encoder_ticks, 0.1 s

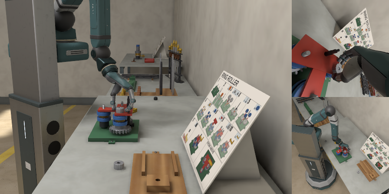R joints 94 44 137 -42 -30, 25 -419 115, -31 -11 -94, 33 -94 0, 42, tips 15 19 124, 23 76 125, 6 76 125. Torso joints 769. Base. Camera -776 -1269 437, 72 65 -23, 67 -74 1
3120,2546,3607,1570,1704,42,15,19,124,23,76,125,6,76,125,769,0,0,2048

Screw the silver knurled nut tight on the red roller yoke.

3119,2548,3606,1573,1707,34,15,23,124,24,72,125,7,72,125,769,0,0,2048
